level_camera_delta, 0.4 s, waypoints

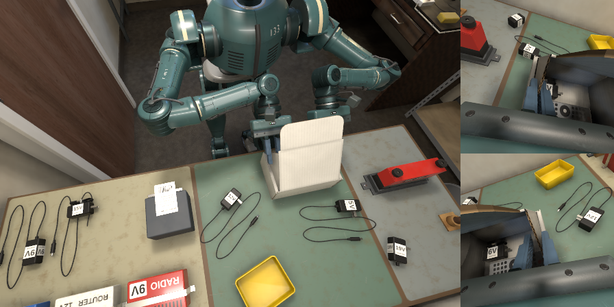R 136 565 261, 16 59 -79, -99 4 -17, 17. L 311 566 298, 16 60 -78, -97 -3 -22, 3. Base. Camera 679, 1 90 44, 100 -1 0

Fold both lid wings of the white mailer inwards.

R494480526506498498500 L500502500502501500501
